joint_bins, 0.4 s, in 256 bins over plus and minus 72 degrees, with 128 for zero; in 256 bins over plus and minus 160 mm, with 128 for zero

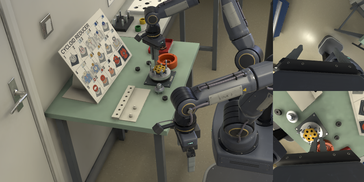R joints 6 28 18 88 -30 71 -38, 497 -213 105, 0 0 -100, 86 -51 0, 8. L joints 7 -21 -27 104 -26 84 -4, 202 461 200, 0 0 -100, 47 -88 0, 110. Torso joints 405. Base. Camera -10 1367 1186, 29 -74 -61, -95 -30 -9

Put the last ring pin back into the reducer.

128 129 127 129 127 125 128 0 128 128 128 128 128 128 128 255 128 128 128 128
